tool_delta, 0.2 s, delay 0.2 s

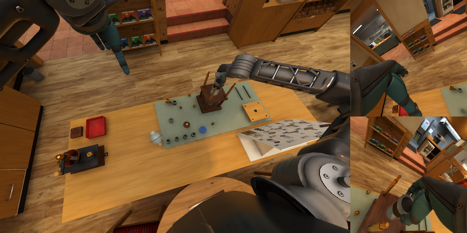R 255 531 443, 7 100 -2, 3 2 100, 51, tips 15 13 124, 24 79 125, 6 79 125, -11 43 55. L -158 232 280, 0 100 0, 52 0 -86, 96, tips 15 12 123, 21 -106 124, 4 -106 125, -13 -107 122. Head -31 67. Camera 796, 0 92 39, 100 0 0

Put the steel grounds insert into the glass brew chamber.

R501500510500500500485t500515498i500492499m501492498r500500500 L500500500
